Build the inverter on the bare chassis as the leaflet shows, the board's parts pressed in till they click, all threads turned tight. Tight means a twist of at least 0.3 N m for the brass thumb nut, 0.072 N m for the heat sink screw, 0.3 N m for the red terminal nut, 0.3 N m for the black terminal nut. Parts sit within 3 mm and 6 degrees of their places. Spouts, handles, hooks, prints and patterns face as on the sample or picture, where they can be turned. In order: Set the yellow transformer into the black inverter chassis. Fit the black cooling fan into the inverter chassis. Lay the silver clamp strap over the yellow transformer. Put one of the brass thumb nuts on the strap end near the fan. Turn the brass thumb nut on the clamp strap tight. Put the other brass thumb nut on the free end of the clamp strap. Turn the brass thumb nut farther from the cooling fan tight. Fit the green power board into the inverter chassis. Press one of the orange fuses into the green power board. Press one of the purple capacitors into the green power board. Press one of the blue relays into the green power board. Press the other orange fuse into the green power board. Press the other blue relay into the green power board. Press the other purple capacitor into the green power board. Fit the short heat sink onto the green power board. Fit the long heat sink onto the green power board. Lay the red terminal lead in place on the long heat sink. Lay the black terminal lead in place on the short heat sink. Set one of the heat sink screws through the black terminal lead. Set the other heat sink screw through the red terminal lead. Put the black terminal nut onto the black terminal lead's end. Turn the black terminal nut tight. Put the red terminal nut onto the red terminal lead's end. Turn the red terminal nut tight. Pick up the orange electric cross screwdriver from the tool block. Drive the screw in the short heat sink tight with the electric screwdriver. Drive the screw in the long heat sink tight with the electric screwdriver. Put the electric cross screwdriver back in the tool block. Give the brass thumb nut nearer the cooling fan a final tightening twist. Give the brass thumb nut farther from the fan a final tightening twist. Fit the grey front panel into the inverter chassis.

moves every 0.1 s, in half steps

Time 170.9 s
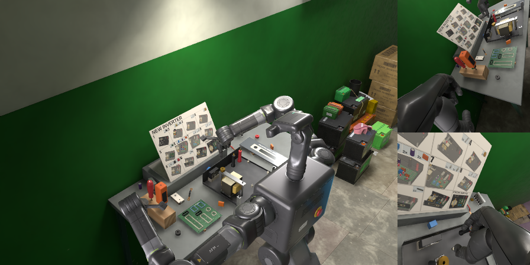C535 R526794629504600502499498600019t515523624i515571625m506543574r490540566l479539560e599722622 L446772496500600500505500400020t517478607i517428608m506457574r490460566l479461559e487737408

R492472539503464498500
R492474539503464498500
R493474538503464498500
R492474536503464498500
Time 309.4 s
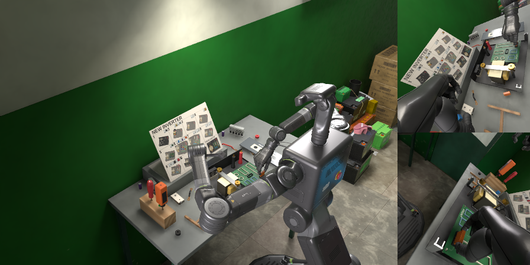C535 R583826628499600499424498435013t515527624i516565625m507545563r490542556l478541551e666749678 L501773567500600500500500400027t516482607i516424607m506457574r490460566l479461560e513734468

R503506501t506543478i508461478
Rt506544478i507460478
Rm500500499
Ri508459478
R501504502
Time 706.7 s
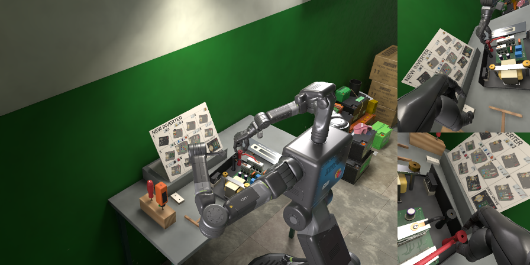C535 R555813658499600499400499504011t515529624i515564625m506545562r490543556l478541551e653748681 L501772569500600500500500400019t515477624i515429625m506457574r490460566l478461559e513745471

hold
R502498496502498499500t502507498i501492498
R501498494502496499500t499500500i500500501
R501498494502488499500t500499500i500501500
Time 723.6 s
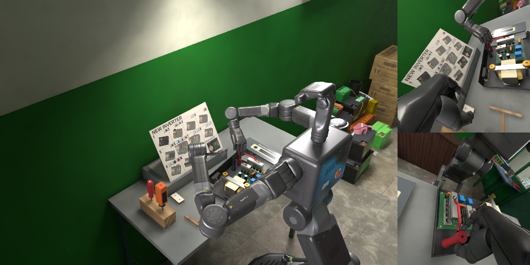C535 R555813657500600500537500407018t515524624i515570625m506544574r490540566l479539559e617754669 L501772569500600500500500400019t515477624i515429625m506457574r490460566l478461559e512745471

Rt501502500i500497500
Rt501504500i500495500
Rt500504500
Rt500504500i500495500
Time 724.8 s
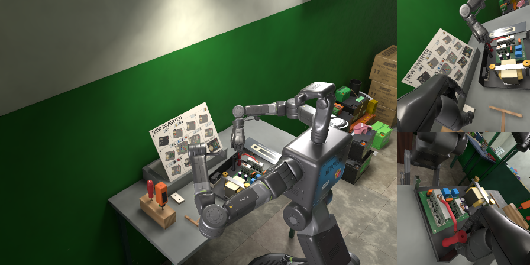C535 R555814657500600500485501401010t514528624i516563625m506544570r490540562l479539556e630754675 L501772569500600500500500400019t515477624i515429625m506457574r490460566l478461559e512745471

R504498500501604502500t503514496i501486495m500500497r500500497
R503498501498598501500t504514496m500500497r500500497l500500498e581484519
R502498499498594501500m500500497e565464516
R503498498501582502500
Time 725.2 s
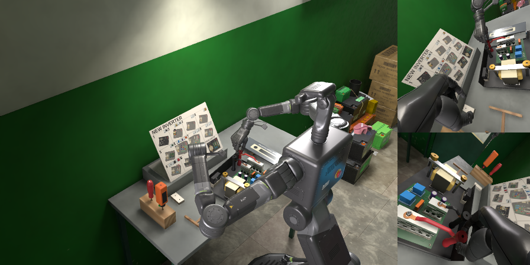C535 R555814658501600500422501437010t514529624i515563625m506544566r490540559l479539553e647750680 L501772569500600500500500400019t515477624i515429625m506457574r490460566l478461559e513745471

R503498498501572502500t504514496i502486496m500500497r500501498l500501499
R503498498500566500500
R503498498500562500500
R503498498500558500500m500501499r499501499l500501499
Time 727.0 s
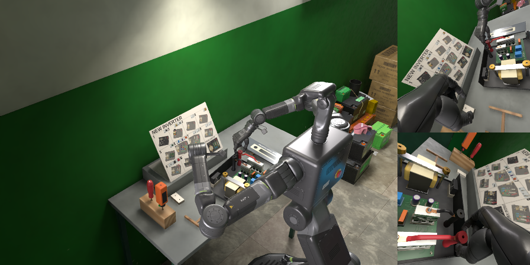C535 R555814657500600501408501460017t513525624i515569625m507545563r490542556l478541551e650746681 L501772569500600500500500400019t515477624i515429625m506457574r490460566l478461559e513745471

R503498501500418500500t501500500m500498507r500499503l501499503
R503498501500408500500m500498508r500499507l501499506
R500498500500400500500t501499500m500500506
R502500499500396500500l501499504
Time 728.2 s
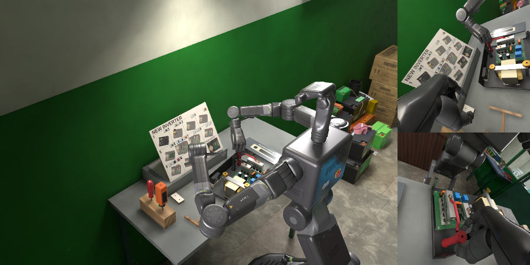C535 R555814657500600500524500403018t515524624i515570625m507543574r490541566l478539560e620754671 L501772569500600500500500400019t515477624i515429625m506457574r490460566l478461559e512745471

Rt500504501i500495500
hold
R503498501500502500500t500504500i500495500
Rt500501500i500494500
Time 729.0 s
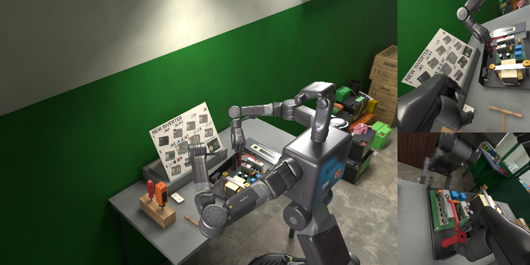C535 R555814657500600500516500401011t515527624i515563625m507543573r490541565l479539559e622754672 L501772569500600500500500400019t515477624i515429625m506457574r490460566l478461559e513745471

R503498501501566502500m500500497r500500497l501501497e562498527
R503498501501586502500t502511498i501492498m500500497r500500497l501501497
R504498500500594500500t502508499i500495499m500500497
R504498500498592501500t503509498i501493498m500500497r500500497l500500498e581492522
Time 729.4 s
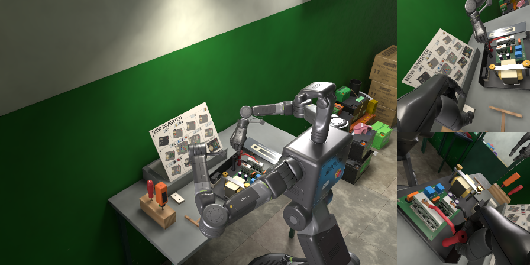C535 R555814657501600501459501409011t513528624i515564625m507543569r490541561l479540555e637754677 L501772569500600500500500400019t515477624i515429625m506457574r490460566l478461559e513745471

R502498499498570501500t503511497i501491497m500500497r500500497l500500498
R502498499499542503500t504513497i502489497m500500497l500500498
R502498499501530502500t504514496i502488496m500500497r500501497l500501498
R502498499500528500500t503509498i501493498m500500497
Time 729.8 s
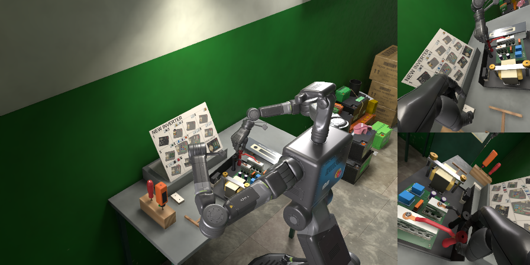C535 R555814657500600500425500434010t514528624i516563625m507543565r490541557l479541552e647752680 L501772569500600500500500400019t515477624i515429625m506457574r490460566l478461559e513745471

R502498499500530500500t503508498m500501498
R503498498500530500500r499502499l500501500
R503498498500534500500i500495499e515480505
R502498499500550500500t504510498i501493498
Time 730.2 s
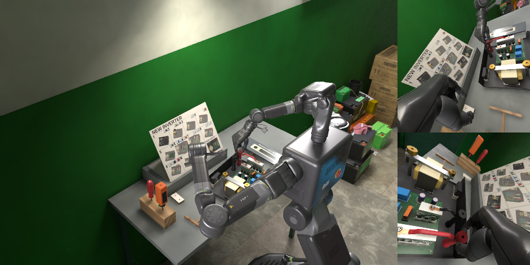C535 R555814657500600500411500455011t514528624i515564625m507544564r490543556l478542552e650750680 L501772569500600500500500400019t515477624i515429625m506457574r490460566l478461559e513745471

R503498498500562500500t503511498i501491498e521490503
R503498498500562500500t503513497i501490497l500500499e519510500
R502498499500556500500t503514496i502488496m500501499
R502498499498540501500t504515496i502486496
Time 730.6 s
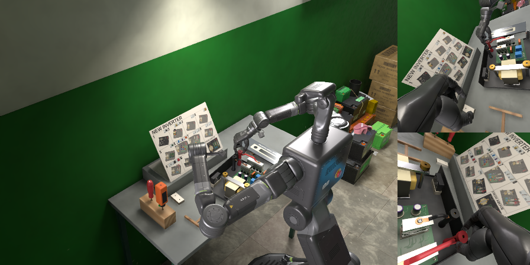C535 R555814657500600500400500496010t514529624i515564625m507545563r490543556l478542551e653750680 L501772569500600500500500400019t515477624i515429625m506457574r490460566l478461559e513745471

R502498499500520500500i502485495
R502498499500506500500
hold
hold
Rt502508498i501493498
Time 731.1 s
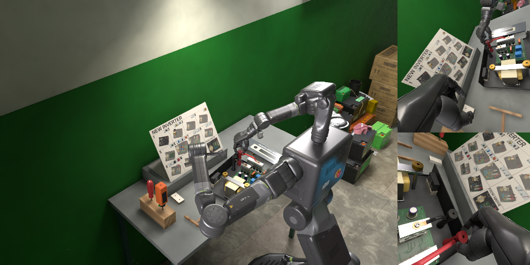C535 R555814657500600500400500501010t514529624i515563625m507545563r490543556l478542551e653751680 L501772569500600500500500400019t515477624i515429625m506457574r490460566l478461559e513745471

R502498499500496500500t500499500i500499500
R502498499500488500500i500501500
R502498499500478500500t500499500i500502500
R503500501502460499500t500499500i500502500e492480503
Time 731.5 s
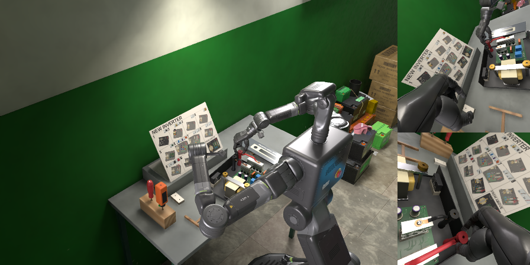C535 R555814657500600500400500492014t514527624i515565625m507545563r490543556l478542551e653750680 L501772569500600500500500400019t515477624i515429625m506457574r490460566l478461559e513745471

R503498501502442499500t500498500i500503500
R502498503500436500500t500497500i500503500
R501498502498428501500i500502500e480530494
R500498500498422501500m500499502r500499502l500499501e466550488
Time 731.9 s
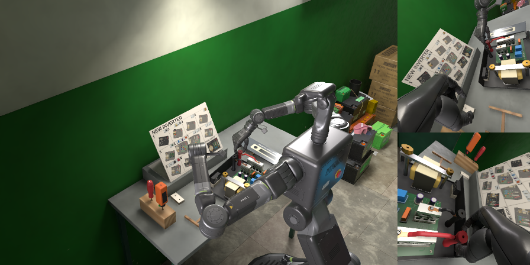C535 R555814657501600501411501455017t514525624i515569625m507545563r490543556l478542551e650750680 L501772569500600500500500400019t515477624i515429625m506457574r490460566l478461559e513745471

R502498499500414500500t501499500m500498506r500498503l500499504
R503500501500406500500t501500500m499498507r501497504l501497504
R502498499500398500500m499499507r500499506l501499505
R502498499500394500500i500501500m500500503
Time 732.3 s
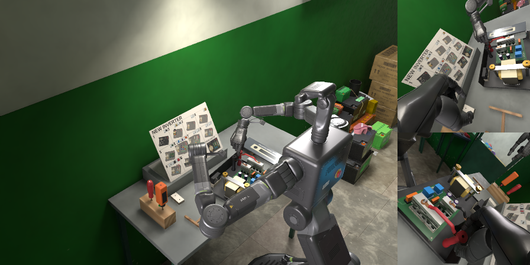C535 R555814657500600500466500406017t514524624i515569625m506543570r490540561l478539555e636757676 L501772569500600500500500400019t515477624i515429625m506457574r490460566l478461559e513745471

R500496500501404502500m500500502r500500504l500500503e407490469
R503496501500422500500m500500502r500500502
R504498502502448499500r500500502l500500502e449482480
R504498502502474499500m500500502
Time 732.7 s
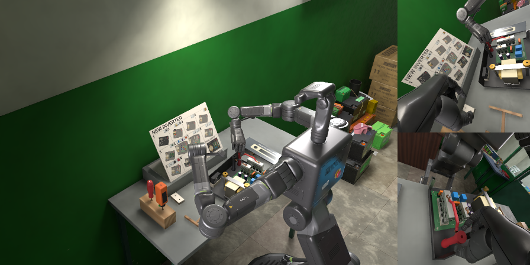C535 R555814657500600499523499403018t514524624i515570625m506543572r490541565l478539558e620755671 L501773569500600500500500400019t515477624i515429625m506457574r490460566l478461559e513745471

Rm500501502l501500501
hold
R503500501
hold
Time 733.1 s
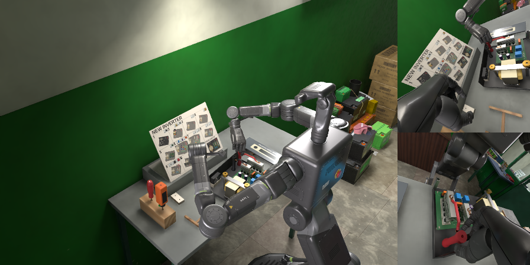C535 R555814657500600500526500404018t514524624i515570625m506543574r490541566l479539559e619754670 L501772569500600500500500400019t515477624i515429625m506457574r490460566l478461559e512745471

Rt501502500i500499500
Rt501505500i500495500
hold
R504498500501502502500t500502500i500495500
Rt500499500i500495500
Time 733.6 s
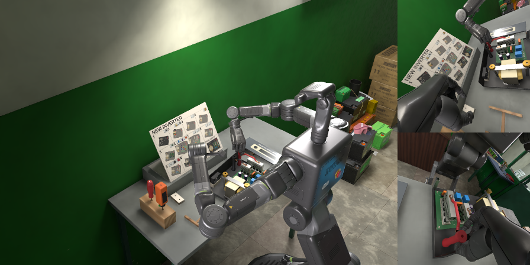C535 R555814657500600500526500403013t515526625i515566625m506543574r490541566l479539559e619754671 L501772569500600500500500400019t515477624i515429625m506457574r490460566l478461559e512745471

R502498499500502500500i500495500
R502498499500506500500t500506499i500496499
R503498501498520501500t501512497i501492497m500500497r500500498l500500498
R504498502498536501500r500500497
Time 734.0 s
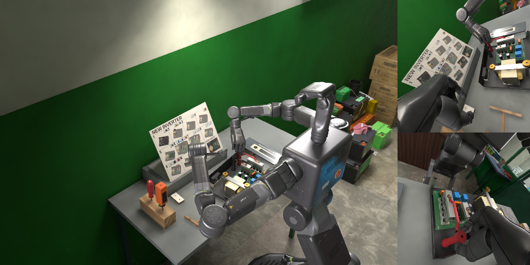C535 R555814657500600500519500402012t515527624i515564625m506544574r490541565l479539559e621755672 L501772569500600500500500400019t515477624i515429625m506457574r490460566l478461559e512745471

R503498501500562500500t501511498i501492498m500500497l501500497
R504498500500586500500t502508499i501494499m500500497r500500497e582500531
R504498500501598502500t502509498i501493498m500500497r500500497l501501498
R504498500501600502500t503511498i501491498m500500497l500500498
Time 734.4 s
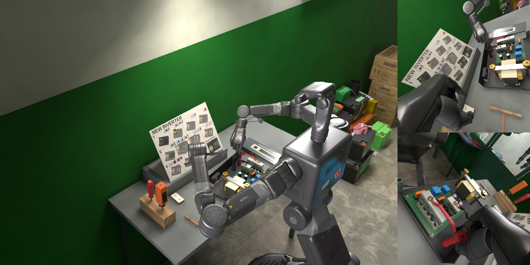C535 R555814658500600501463501407011t513528624i515564625m507544569r490541562l479540556e636755677 L501772569500600500500500400019t515477624i515429625m506457574r490460566l478461559e513745471

R502498499498596501500t503512497i501489497m500500497r500500497l500500498e576486518
R502498499498588501500t504513496i502488496m500500497l500500498
R503498498499582503500t504515496i502487496m500500497r500501497l500501498
R503498498501576502500t504517495i502485495m500500497l500501498
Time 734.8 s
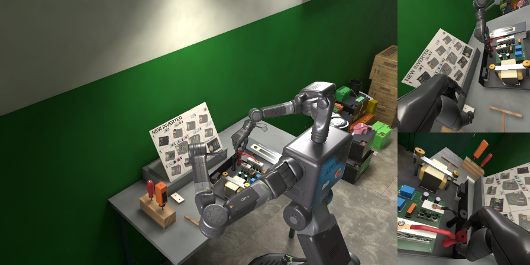C535 R555814658501600500417501444010t513528624i515563625m507544566r490540559l479540553e650751680 L501772569500600500500500400019t515477624i515429625m506457574r490460566l478461559e513745471

R502498496500574500500r500501498e524504501
R502498496500566500500m500501498r500501498l500501499e518534495
R502498496501558502500t505516495l500501499
R503498498501540502500
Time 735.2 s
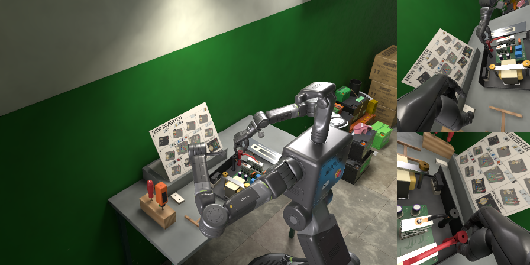C535 R555814658500600500400500497010t513529624i515563625m507545563r490542556l478541551e654755680 L501772569500600500500500400019t515477624i515429625m506457574r490460566l478461559e513745471

hold
R501498497502504499500
hold
R502498499500500500500
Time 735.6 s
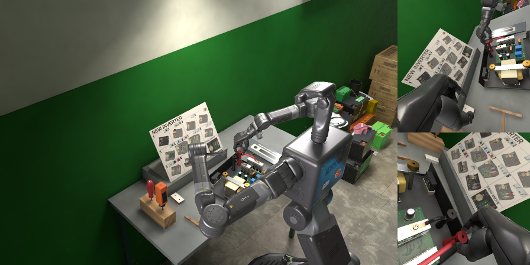C535 R555814658500600500400500505010t513529624i515563625m507545563r490542556l478542551e654755680 L501772569500600500500500400019t515477624i515429625m506457574r490460566l478461559e513745471

Rt506516496r499501500
hold
hold
hold
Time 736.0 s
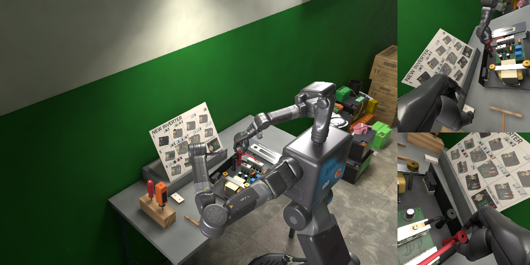C535 R555814658499600499400500506010t514529624i515563625m507545563r490543556l478542551e655755680 L501772569500600500500500400019t515477624i515429625m506457574r490460566l478461559e513745471

R502498496t503509498i501492498
R501498494502496499500t500501500i500499500
R501498494502486499500t500499500i500501500
R501498497500476500500t500499500i500501500
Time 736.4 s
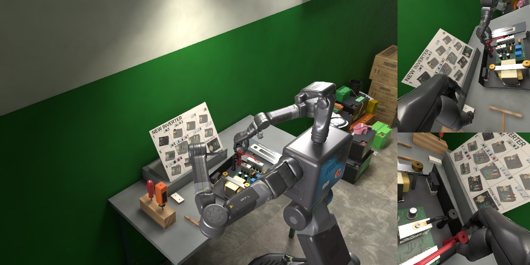C535 R555814657500600500400500499013t514527625i515565626m507545563r490543556l478542551e654755680 L501772569500600500500500400019t515477624i515429625m506457574r490460566l478461559e513745471

R502500499500456500500t500498500i500502500e493476504
R504500502502438499500t500498500i500502500
R502498503502430499500t500496500i500503500
R499498503500426500500e475520495
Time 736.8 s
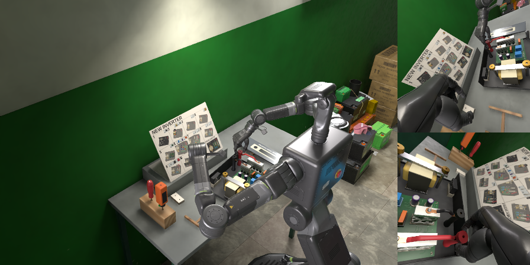C535 R555814657501600501410501456017t514524624i515568626m507545563r490543556l478542551e652752680 L501772569500600500500500400019t515477624i515429625m506457574r490460566l478461559e513745471

R500498500498422501500t501499500m500499503r500499502l500499501e465538489
R502500499498416501500m500499507r500500504l500499503
R502498499500408500500i500501500m500498507r500499504
R502498499500400500500m500500503r501497504l501499506
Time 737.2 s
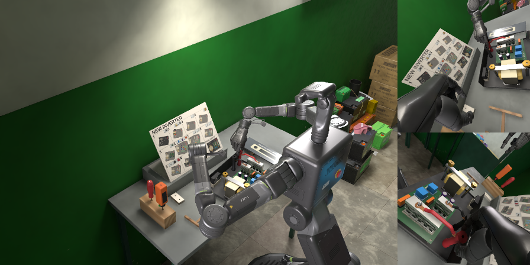C535 R555814657500600500447500415018t514524624i515569626m507543569r490542560l478541554e641758677 L501772569500600500500500400019t515477624i515429625m506457574r490460566l478461559e513745471

R502498499500394500500m500500502r501497504
R502498499501404502500m500500502l500500503e408490471
R503498501501426502500r500500502l500500502
R504498502502450499500m499500502r500500502
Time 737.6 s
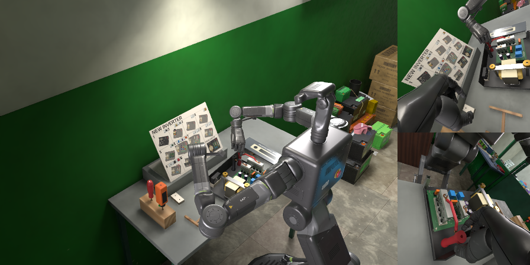C535 R555814657499600499516499401018t514524624i515570626m507543571r491539564l478540559e624757672 L501772569500600500500500400019t515477624i515429625m506457574r490460566l478461559e513745471

R506498501502476499500m499500502r499501502l501499501
Rm500500502
R503498501m500501502r500501501
hold
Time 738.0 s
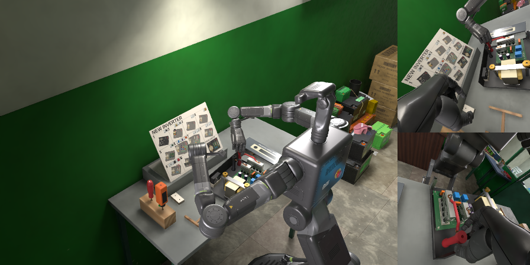C535 R555814657500600500522500402018t514524624i515570626m506543574r490540566l479539559e621757671 L501772569500600500500500400019t515477624i515429625m506457574r490460566l478461559e512745471

Rt500505500i500494500
hold
Rt500505500i500494500
R503498501500502500500t501500500i500493500
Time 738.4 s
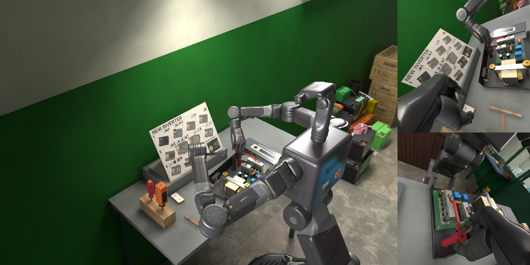C535 R555814657500600500522500402013t515526625i515565626m506544574r490540566l479539559e621757671 L501772569500600500500500400019t515477624i515429625m506457574r490460566l478461559e513745471

Rt500503499i500496499
R503498501500504500500t501510498i501491497m500500499r500500499l500500499
R503500501500512500500t501516496i502486495m500500497r500500497l500500497
R503498501500530500500t502518495i503484495l501500497
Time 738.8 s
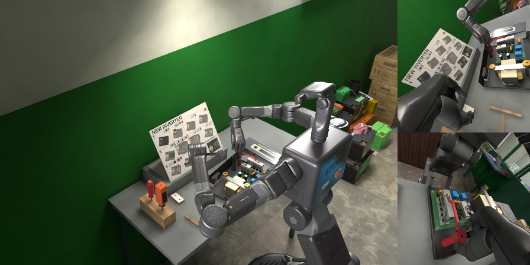C535 R555814657500600500515500401011t514527624i515563625m506544572r490540564l479539557e622757671 L501772569500600500500500400019t515477624i515429625m506457574r490460566l478461559e513745471

R504498500500552500500t502518495i503484495m500500497r500500497
R504498500500574500500m500500497r500500497l501501498e574504526
R504498500501590502500t504517495m500500497l500500498
R504498500499596503500m500500497r500500497l500500498
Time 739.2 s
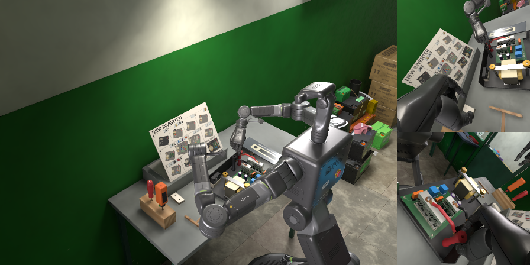C535 R555814657500600501459501409010t512528624i516563626m506544569r491540561l479539555e635758676 L501772569500600500500500400019t515477624i515429625m506457574r490460566l478461559e513745471

R504498500498586501500m500500497r500500497l500500498e576494518
R503498498498560501500
R502498499498538501500t506517496m500500497r499501498l500501498
R503498498500530500500
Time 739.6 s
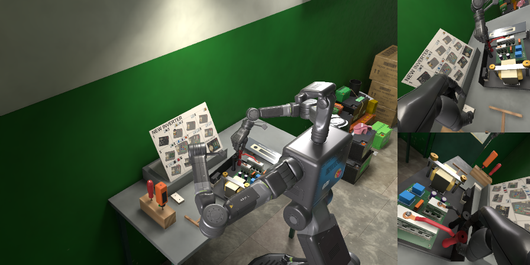C535 R555814658500600499426500433010t512528624i516563625m506544565r490540558l479540552e647757679 L501772569500600500500500400019t515477624i515429625m506457574r490460566l478461559e513745471

R503498498501528502500m500500497r500501498
R503498498501528502500
R503498498500530500500t507517495m500501498r500501499l500501499
R503498498500546500500
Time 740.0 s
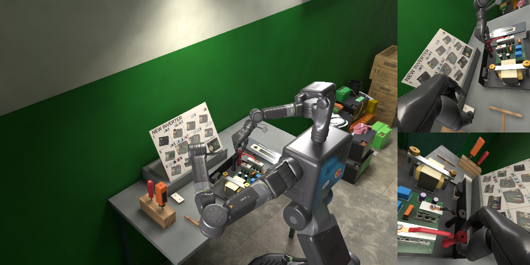C535 R555814658500600500414500448010t513528624i516563626m506544563r490541557l479541552e651756679 L501772569500600500500500400019t515477624i515429625m506457574r490460566l478461559e513745471

R502500496500564500500e523498502
R504498495500568500500r499502499e521524496
R502498496500562500500
R502498499500548500500
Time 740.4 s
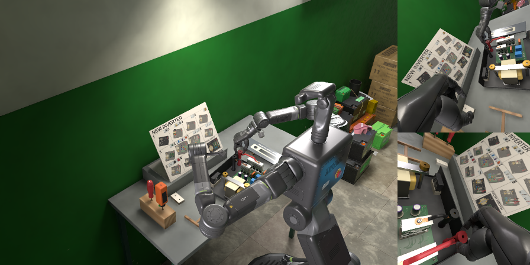C535 R555814658500600500400500496011t514528624i516563626m506545562r490543556l478541551e655759679 L501772569500600500500500400019t515477624i515429625m506457574r490460566l478461559e513745471

R501498497501524502500
hold
hold
R502498496t505514496i501487496
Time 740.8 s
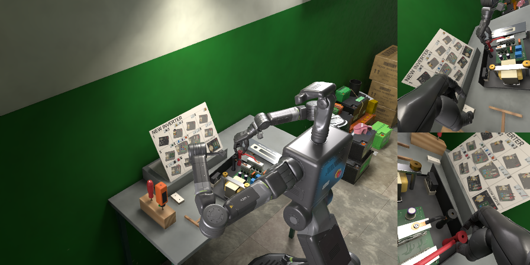C535 R555814658499600500400499503011t514528624i516563626m506545562r490543556l478541551e655760679 L501772569500600500500500400019t515477624i515429625m506457574r490460566l478461559e513745471

R502498496501496497500t502506499i500494499
R503498498501488497500t500499500i501500500
R502498499500476500500i501501500
R502500499500456500500t500498500i501501500
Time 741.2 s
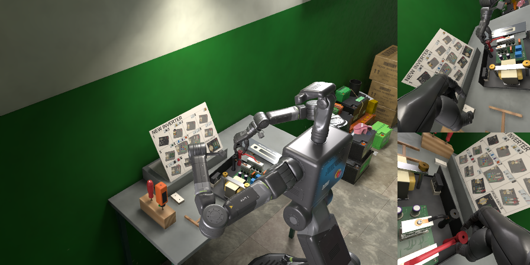C535 R555814657500600500400500494013t514527625i516565626m506545562r490543556l478541551e655759679 L501772569500600500500500400019t515477624i515429625m506457574r490460566l478461559e513745471

R503500501500436500500t500498500i500502500
R501498502500424500500t500496500i500504500m500500501
R501498502500418500500i499505499m500499505r500499502l501498503
R501498502500414500500t500499500i499503499m500499506r500498506l500498505
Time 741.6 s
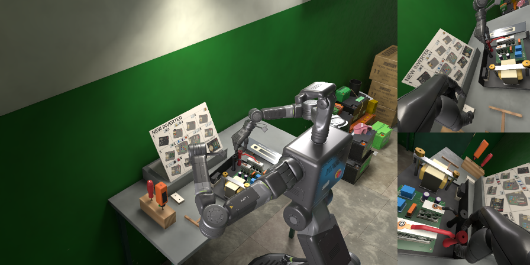C535 R555814657501600500422501438019t514523624i516570626m506544565r490542557l479540552e650759679 L501772569500600500500500400019t515477624i515429625m506457574r490460566l478461559e513745471

R502498499500408500500t501500500m500500506r500499504l500499504
R502498499501400502500m500500506r500499506l500500502e418500484
R502498499501396502500m500499505r500499505l501500502
R500498500500398500500m500499504
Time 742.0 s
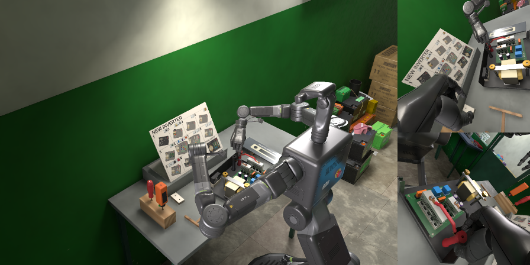C535 R555814657500600500483500401018t515523624i515570625m507543572r490540564l478539556e634760675 L501772569500600500500500400019t515477624i515429625m506457574r490460566l478461559e513745471

R502498499499416498500m500500502e418486472
R503498501500438500500r500500501l500500502
R506498501502466499500
R506498501502488499500
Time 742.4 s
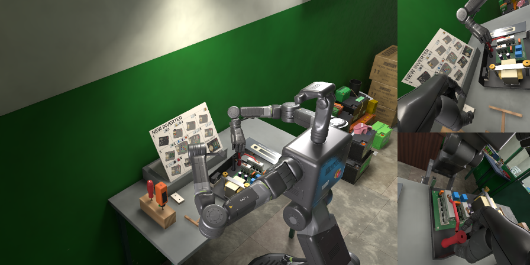C535 R555814657500600500521500402019t515523624i515570625m507544574r490540566l478539559e621758671 L501772569500600500500500400019t515477624i515429625m506457574r490460566l478461559e513745471

Rl501500501
R503500501
Rt500503500i500499500
Rt500505500i500496500
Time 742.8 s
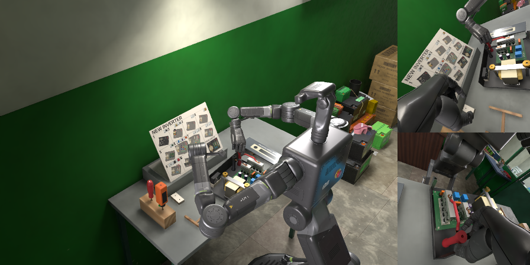C535 R555814657500600500522500402017t515525624i515570625m507544574r490540566l479539559e621758670 L501772569500600500500500400019t515477624i515429625m506457574r490460566l478461559e513745471

Rt500505500
Rt500502500i500496500
Rt500500499i500496500
R502498499501504502500i500496500
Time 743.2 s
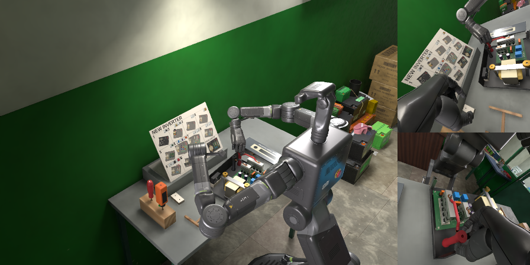C535 R555814657500600500521500402014t515526625i515566625m507544574r490540566l479539559e621758670 L501772569500600500500500400019t515477624i515429625m506457574r490460566l478461559e513745471

R502498499501506502500i500496500
R503498501498520501500t500506499i500496499e518496510
R503498501498540501500t501512498i501492498m500500497r500500497l500500498
R504498502500564500500t501511498i501494498
